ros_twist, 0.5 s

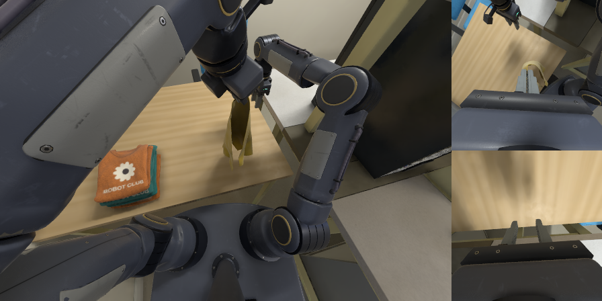R 580 -189 118, 0 1 -100, 98 17 0, 38. L 320 -58 366, 41 -27 -87, -78 -60 -18, 2. Base. Head -5 58. Camera 41 -7 585, 53 -4 -85, -9 -100 0

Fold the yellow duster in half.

right_twist: {linear: {x: 0.000, y: 0.000, z: 0.000}, angular: {x: 0.00, y: 0.00, z: 0.00}}
right_gripper: {position: 0.038}
left_twist: {linear: {x: 0.000, y: 0.000, z: 0.000}, angular: {x: 0.00, y: 0.00, z: 0.00}}
left_gripper: {position: 0.000}
cmd_vel: {linear: {x: 0.000, y: 0.000}, angular: {z: 0.000}}
head: {pan: 0.00, tilt: 0.00}
